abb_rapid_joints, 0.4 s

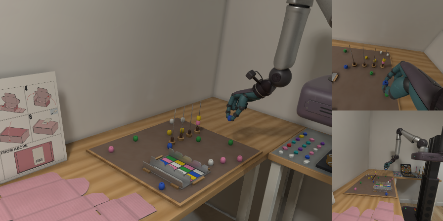R joints 31 59 3 120 -34 -40 31, 471 -95 139, 13 35 -93, 94 -34 0, 3, tips 15 34 124, 17 60 126, 7 44 64, -10 41 57, -22 41 52. Torso joints 882. Base. Camera -160 971 593, 63 -69 -35, -71 -69 9
MoveAbsJ [30.9,59.5,3.3,119.8,-33.5,-40.2,31.1], vmax, fine, tool0;
g_MoveTo 3.0;
Set_thumb [15.0,34.0,124.2];
Set_index [16.5,60.3,125.6];
Set_middle [6.7,43.9,63.8];
Set_ring [-9.5,41.0,57.1];
Set_little [-21.5,41.2,51.6];
Set_torso [882.4];
Set_base [0.0,0.0,0.0];

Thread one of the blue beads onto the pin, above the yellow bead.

MoveAbsJ [30.8,52.9,11.2,107.9,-38.3,-21.1,41.2], vmax, fine, tool0;
g_MoveTo 0.0;
Set_thumb [17.0,49.4,119.3];
Set_index [18.4,45.1,120.4];
Set_middle [6.7,44.8,62.7];
Set_ring [-10.1,43.7,55.6];
Set_little [-21.3,41.3,51.2];
Set_base [-0.1,0.0,0.0];
